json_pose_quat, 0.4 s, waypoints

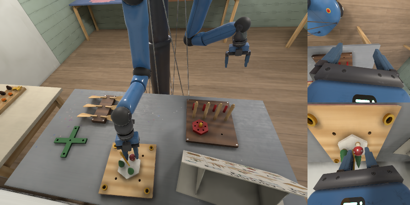R 429 -495 70, 31 -15 -94, 42 91 0, 37. L 310 287 173, 19 6 -98, 73 66 18, 94. Base. Camera 717 -487 721, -59 28 -76, 51 86 -8
{"right": {"position": [0.429, -0.495, 0.070], "rotation": [0.170, 0.212, 0.962, -0.038], "gripper": 0.037}, "left": {"position": [0.310, 0.287, 0.173], "rotation": [0.073, 0.409, 0.907, 0.066], "gripper": 0.094}, "base": [0.000, 0.000, 0.000]}

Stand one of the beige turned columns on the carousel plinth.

{"right": {"position": [0.424, -0.436, 0.109], "rotation": [0.172, 0.162, 0.971, -0.030]}}
